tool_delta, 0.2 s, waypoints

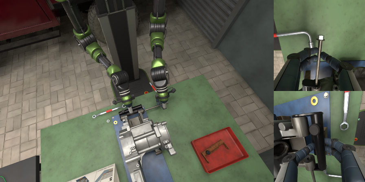R -82 818 266, 9 96 -25, -31 27 91, 21, tips 0 -19 144, 12 19 146, -12 20 146. L 115 810 295, 2 99 -14, 32 -14 -94, 3, tips 0 10 143, 12 -11 145, -12 -11 145. Base. Camera 1682, -4 90 44, 100 5 0

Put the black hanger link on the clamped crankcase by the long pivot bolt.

R499500497500500501485t500527486i500481493m500480492 L487500500499499501497t500479488i500516493m500520489 B500500500
